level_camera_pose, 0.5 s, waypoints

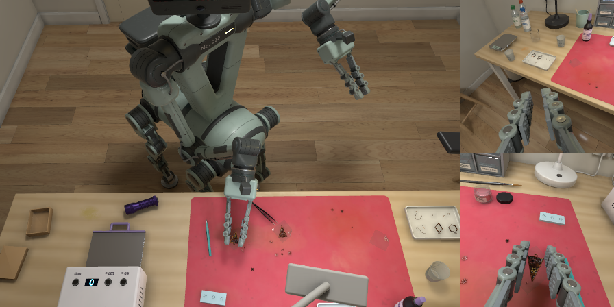R -3 958 373, -14 57 -81, -99 1 17, 24. L 349 771 726, 53 57 -63, -77 0 -64, 16. Camera 1025, -1 83 56, 100 2 0
R499739343486557419401501517024 L587693432553557437423500436016

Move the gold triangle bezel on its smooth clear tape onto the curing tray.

R453739339459557429414500550022
